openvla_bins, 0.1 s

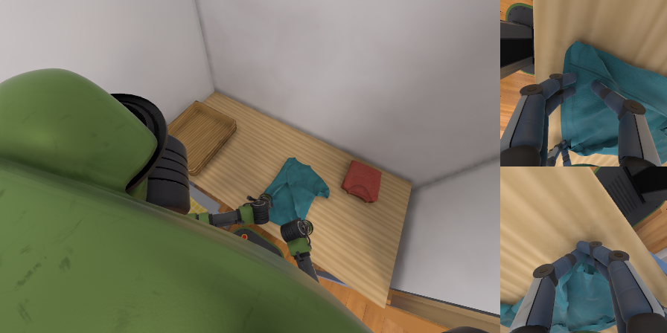R 231 328 849, 0 46 89, -95 28 -14, 0, tips 0 -6 145, 12 -1 144, -12 6 148. L 67 223 895, 0 45 89, 40 -82 41, 21, tips 0 20 146, 12 -19 146, -12 -18 147. Base. Camera 924, 0 -45 -89

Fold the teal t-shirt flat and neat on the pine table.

128 128 127 128 125 126 0 128 128 128 128 128 128 128 128 128 129 127 129 128 128 128 44 128 128 128 128 128 128 128 128 128 128 128 128
